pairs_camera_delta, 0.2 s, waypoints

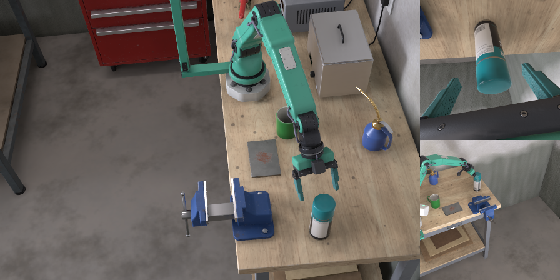R 316 148 1599, 21 90 38, 95 -28 12, 98. Camera 1564, -7 -60 -80

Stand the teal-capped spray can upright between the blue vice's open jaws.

position x=+11 y=+43 z=+15 rotation rx=-0.1 ry=+0.0 rz=+0.0 grip=-3
